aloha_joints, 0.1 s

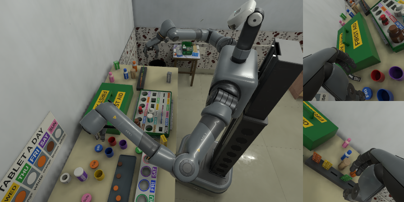R joints 38 70 -26 126 63 -77 39, 560 -201 195, 0 0 -100, 95 30 0, 44, tips 17 17 123, 26 76 124, 6 77 124, -13 40 66. L joints 15 70 6 100 91 -83 -44, 546 435 150, 9 13 -99, -55 83 6, 58, tips 17 -9 124, 27 -84 125, 6 -84 125, -13 -41 67. Torso joints 582. Base. Camera 147 749 833, 28 -63 -73, -92 -39 -2
[0.266, 1.222, 0.098, 1.739, 1.594, -1.447, -0.774, 0.61, 0.017, -0.009, 0.124, 0.027, -0.084, 0.125, 0.006, -0.084, 0.125, -0.013, -0.041, 0.067, 0.671, 1.221, -0.462, 2.206, 1.095, -1.345, 0.686, 0.45, 0.017, 0.017, 0.123, 0.026, 0.076, 0.124, 0.006, 0.077, 0.124, -0.013, 0.040, 0.066, 0.582, 0.000, 0.000, 0.000]

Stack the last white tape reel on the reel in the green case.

[0.313, 1.231, 0.074, 1.622, 1.518, -1.396, -0.726, 0.61, 0.017, -0.009, 0.124, 0.027, -0.084, 0.125, 0.006, -0.084, 0.125, -0.013, -0.041, 0.067, 0.671, 1.221, -0.462, 2.206, 1.095, -1.345, 0.686, 0.45, 0.017, 0.017, 0.123, 0.026, 0.076, 0.124, 0.006, 0.077, 0.124, -0.013, 0.040, 0.066, 0.582, 0.000, 0.000, 0.000]
